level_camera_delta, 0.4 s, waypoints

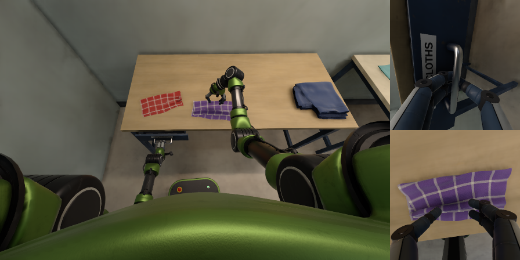R 132 753 558, 1 100 0, 100 -1 -6, 50, tips 0 -34 145, 12 33 147, -12 33 146. L -225 934 336, -1 47 88, 1 88 -47, 0, tips 0 6 144, 12 -2 144, -12 -1 145. Base. Camera 1660, 0 91 42, 100 0 0

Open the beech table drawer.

R500500499500500500501t500500500i500500500m500500500 L501497369501500500500t500483491i500510495m500513493 B500500500
